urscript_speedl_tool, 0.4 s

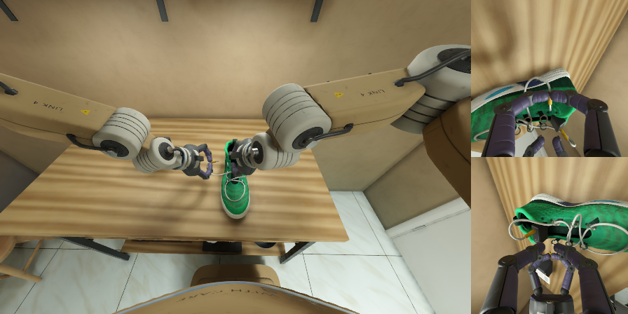R -5 380 327, -31 77 56, -4 58 -81, 13, tips 0 -15 146, 0 14 147. L -85 429 357, 38 75 54, -10 -55 83, 1, tips 0 9 130, 0 -8 131. Base. Head 0 48. Camera 520, 0 75 67, 100 0 0

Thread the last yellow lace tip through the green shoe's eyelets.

speedl(in_tool([-0.009, 0.015, 0.028, 0.03, 0.01, 0.01]), a=5) # right
rq_move(228) # right
set_thumb([0.000, 0.000, 0.000]) # right
set_index([0.000, 0.000, 0.000]) # right
speedl(in_tool([-0.033, -0.011, 0.009, -0.06, -0.04, 0.34]), a=5) # left
rq_move(255) # left
set_thumb([0.000, 0.000, 0.000]) # left
set_index([0.000, 0.000, 0.000]) # left
set_base([0.000, 0.000, 0.000])
set_head([0.00, 0.00])
